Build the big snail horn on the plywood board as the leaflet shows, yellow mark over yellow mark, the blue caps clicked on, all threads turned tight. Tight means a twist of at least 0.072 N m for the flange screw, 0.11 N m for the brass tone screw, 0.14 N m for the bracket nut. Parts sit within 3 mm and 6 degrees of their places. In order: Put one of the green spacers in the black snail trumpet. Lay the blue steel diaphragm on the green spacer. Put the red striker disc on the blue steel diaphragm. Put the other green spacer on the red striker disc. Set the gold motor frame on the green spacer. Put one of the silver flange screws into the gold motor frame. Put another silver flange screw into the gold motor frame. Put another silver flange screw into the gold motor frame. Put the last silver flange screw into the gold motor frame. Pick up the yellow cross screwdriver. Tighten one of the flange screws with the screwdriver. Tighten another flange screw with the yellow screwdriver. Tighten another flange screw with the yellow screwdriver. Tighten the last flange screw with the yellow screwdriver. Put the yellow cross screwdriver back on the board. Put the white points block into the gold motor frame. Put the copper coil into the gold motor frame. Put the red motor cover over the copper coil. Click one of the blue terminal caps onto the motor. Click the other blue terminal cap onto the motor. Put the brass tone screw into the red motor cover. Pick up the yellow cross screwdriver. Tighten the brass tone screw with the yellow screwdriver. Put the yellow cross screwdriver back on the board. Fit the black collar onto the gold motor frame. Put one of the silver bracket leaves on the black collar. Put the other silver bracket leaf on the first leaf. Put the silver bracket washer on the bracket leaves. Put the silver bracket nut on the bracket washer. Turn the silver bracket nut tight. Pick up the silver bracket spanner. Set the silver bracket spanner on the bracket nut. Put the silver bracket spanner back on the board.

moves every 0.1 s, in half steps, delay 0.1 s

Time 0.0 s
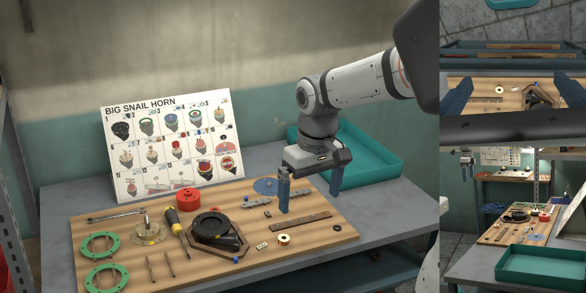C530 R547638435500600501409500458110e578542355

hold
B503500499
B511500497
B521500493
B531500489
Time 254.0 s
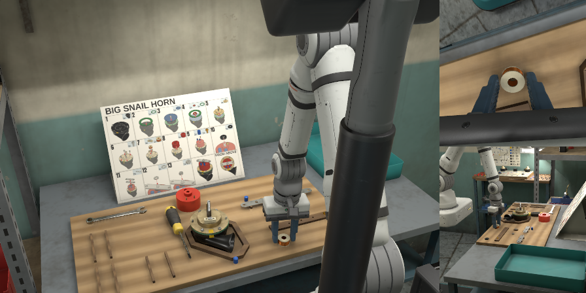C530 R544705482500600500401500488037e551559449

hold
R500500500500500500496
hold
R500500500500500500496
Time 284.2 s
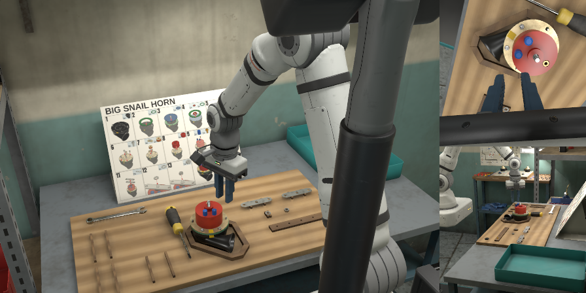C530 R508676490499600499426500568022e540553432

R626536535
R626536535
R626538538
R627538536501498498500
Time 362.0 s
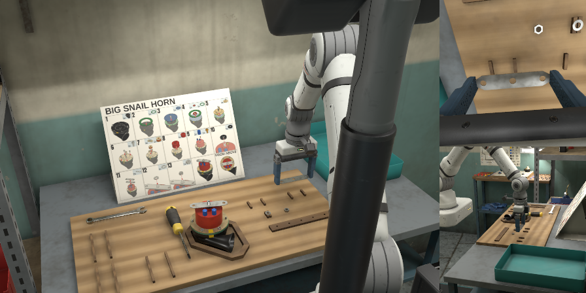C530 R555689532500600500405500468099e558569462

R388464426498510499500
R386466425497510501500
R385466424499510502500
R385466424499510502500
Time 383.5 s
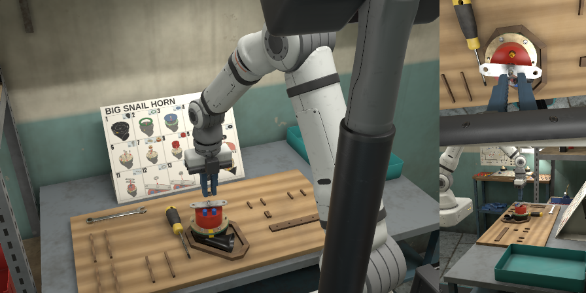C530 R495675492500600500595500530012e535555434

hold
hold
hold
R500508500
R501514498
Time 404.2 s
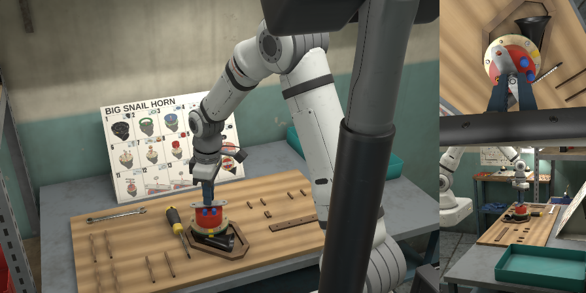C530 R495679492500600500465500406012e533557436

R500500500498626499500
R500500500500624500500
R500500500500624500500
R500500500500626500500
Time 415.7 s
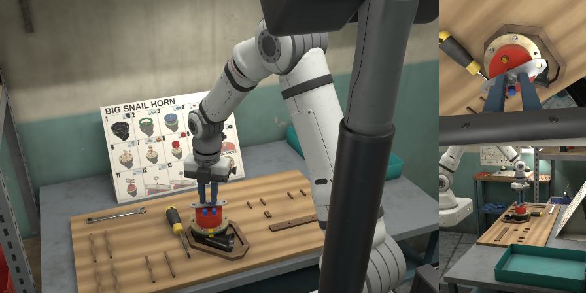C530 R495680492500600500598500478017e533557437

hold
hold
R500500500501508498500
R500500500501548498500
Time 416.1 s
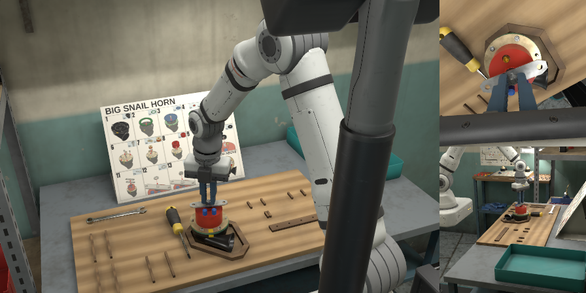C530 R495680492500600500598500480012e533557437

R500500500500592500500
R500500500500616500500
R500500500500622500500
R500500500501622498500
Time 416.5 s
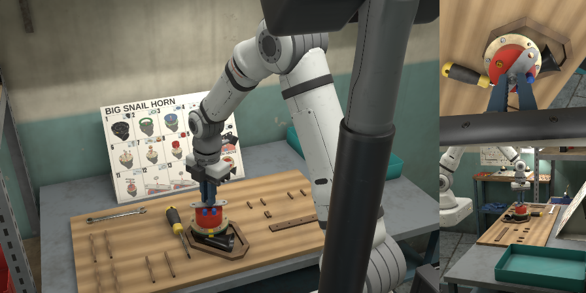C530 R494680492500600500568500427012e533557437

R500500500498622499500
R500500500498622499500
R501500498500624500500
R501500498500624500500
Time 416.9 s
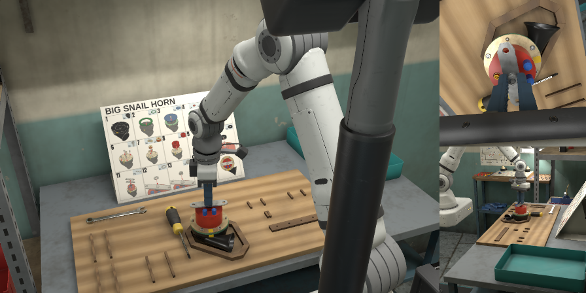C530 R494680492500600500490500401012e533557437

R500500500498622499500
R500500500498622499500
R501500498500622500500
R500500500500624500500
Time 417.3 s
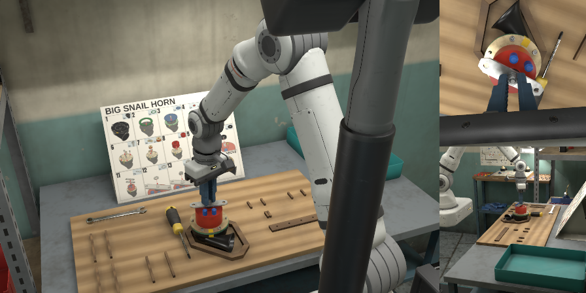C530 R494680492500600500418500443012e533557437

R500500500500624500500
R500500500500622500500
R500500500500622500500
R500500500500622500500
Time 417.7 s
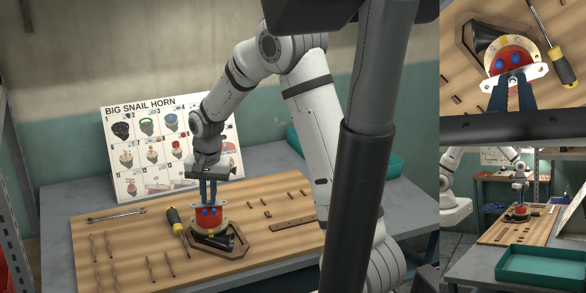C530 R495680492500600500403500524012e533557437

R500500500498622499500
R500500500498622499500
R498500499501624498500
R498500499501624498500
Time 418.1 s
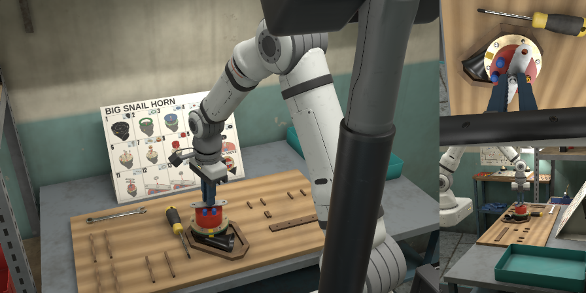C530 R495680492500600500455500589012e533557437

R500500500500622500500
R500500500500622500500
R500500500500616500500
R500500500501576498500
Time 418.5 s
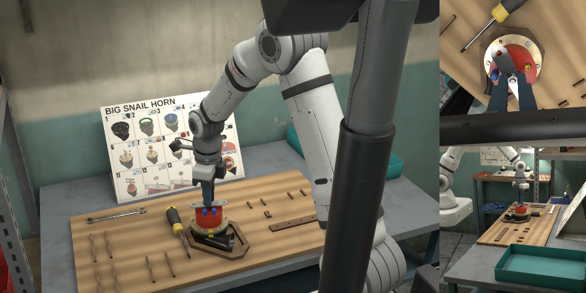C530 R495680492500600500537500593012e533557437

R500500500500532500500
R500500500500508500500
hold
hold
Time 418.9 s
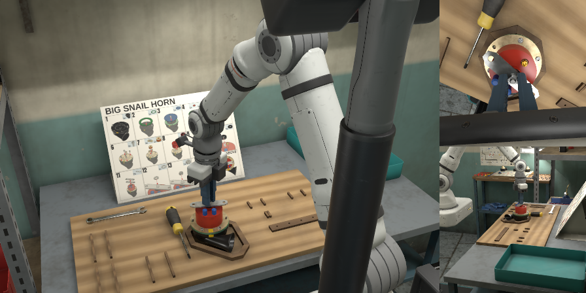C530 R495680492500600500557500582013e533557437

hold
R498500499500500500510
R498500499500500500508
hold
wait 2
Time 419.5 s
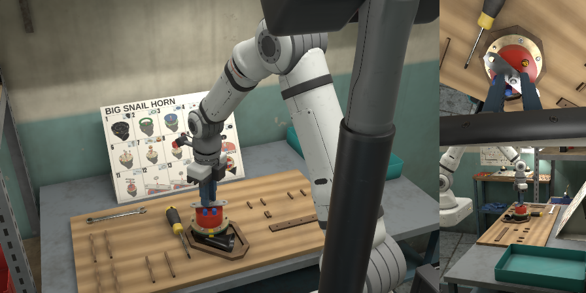C530 R494680492500600500557500582021e532557437

hold
R500488500
R500476500
R495466504500492500500
R487466506500480500500
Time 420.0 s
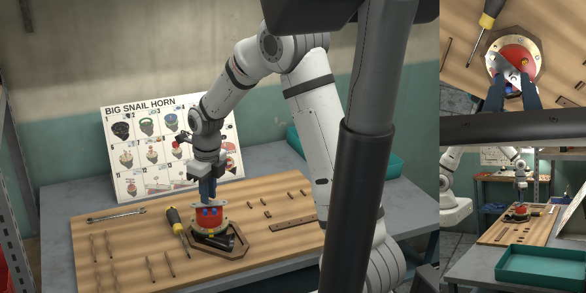C530 R494677492500600500557500582021e533556436

R476478511500458500500
R470496513500436500506
R466508516500424500500
R463514516500420500500
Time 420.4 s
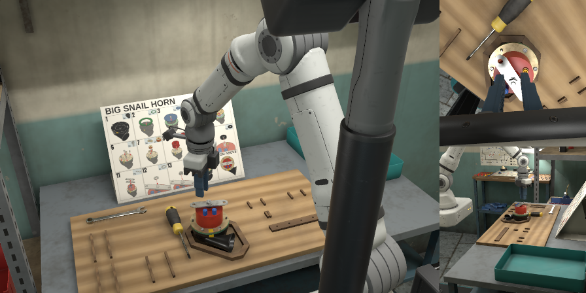C530 R490674494500600500527500596021e532556435

R460514517499420502500
R460516517499420502500
R460514517499422502500
R460514517502422501500
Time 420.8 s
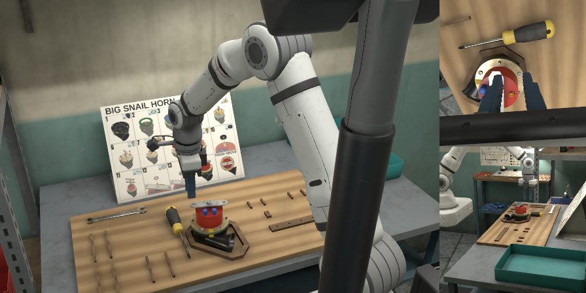C530 R482677498500600500472500596027e527560439

R460514517502420501500
R462516518500420500500
R462514518500420500500
R460514517499422502500
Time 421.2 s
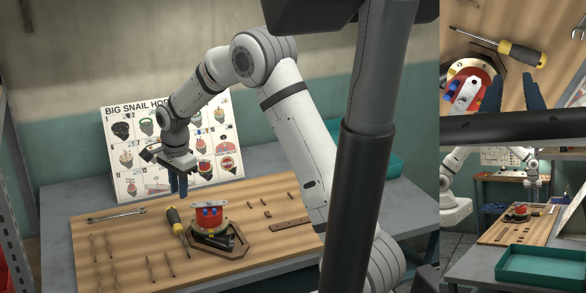C530 R474680501501600500425500567027e522565443

R460514517499422502500
R460516517500420500500
R459516519502420501500
R460514517502420501500
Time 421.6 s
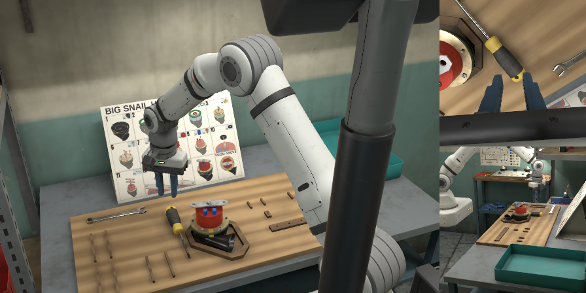C530 R465683505501600500401501517027e516571447

R462514518499422502500
R462514518500420500500
R459514519500420500500
R460514517500420500500
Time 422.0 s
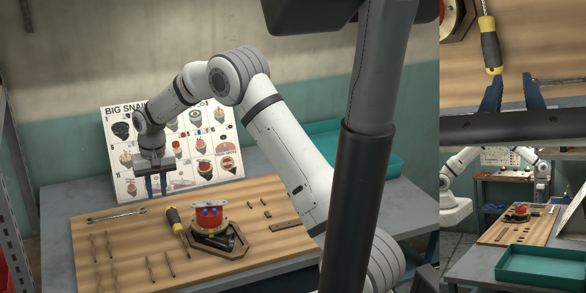C530 R457686509500600500407500462027e511577450

R460516517499422502500
R462516518499422502500
R460514517501420503500
R460514517502420501500
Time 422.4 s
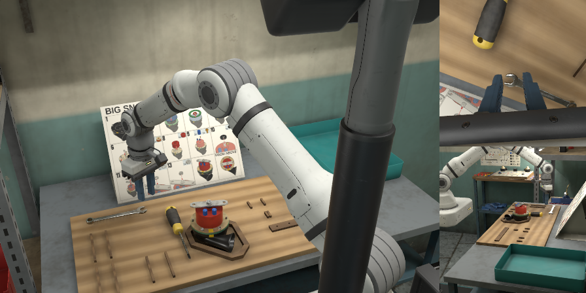C530 R449689512500600500441500419027e506584453

R460514517502420501500
R462514518500422500500
R463514516500424500500
R466514516500428500500
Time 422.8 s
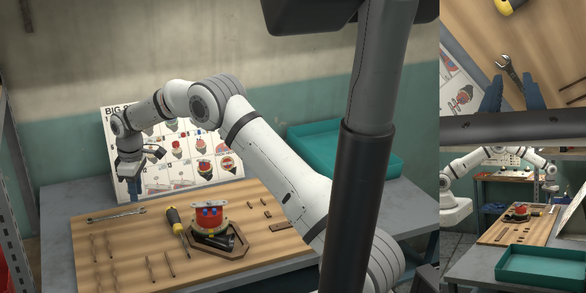C530 R442692516500600500492500400027e501592456

R476516511501440503500
R488514504501458503500
R497508501500478500500
hold
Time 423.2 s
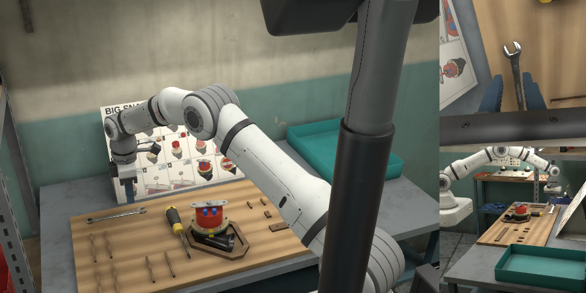C530 R437695517500600500530500405027e498599457

R500500500500500500500
hold
hold
R490518493500498500500
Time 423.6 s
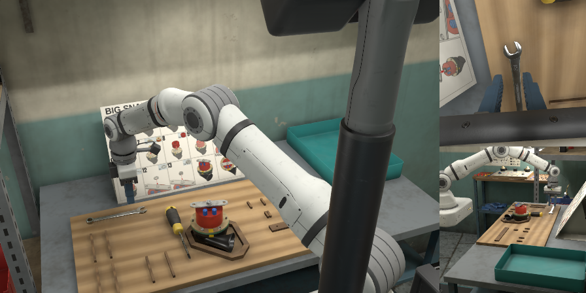C530 R437695517500600500531500405027e498599457

R478538486500496500500
R473550482500494500500
R477546485
R487538491500496500500
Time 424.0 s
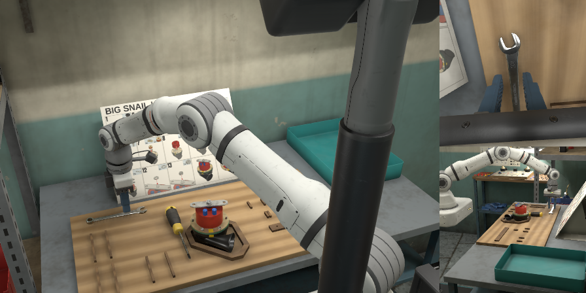C530 R433702515500600500533500406027e495603457

R495530497
R500516500
hold
hold
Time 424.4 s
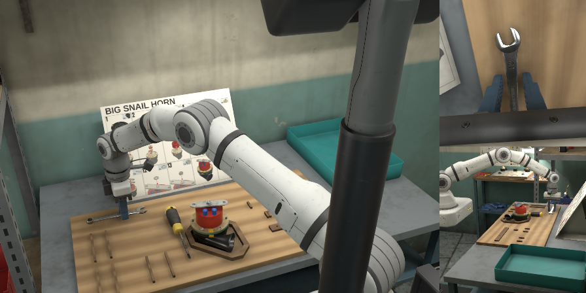C530 R432707514500600500535500406027e493607457

R502504501500500500473
hold
hold
R501504498
hold
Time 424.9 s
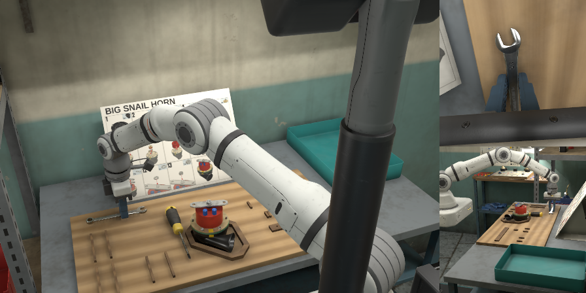C530 R432707515500600500535501406014e493607457

hold
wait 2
R501498498
R501490498
R501464498
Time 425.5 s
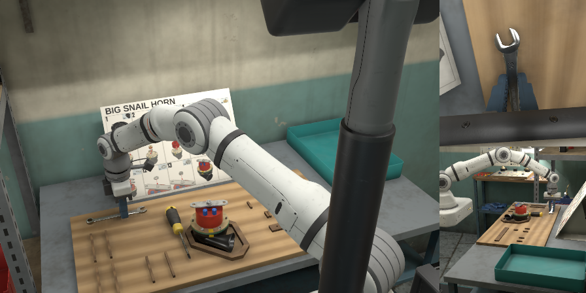C530 R432707514500600500535500406014e493607457

R503438499500504500500
R520422499502520501500
R540426498500538500500
R564440497502560501500
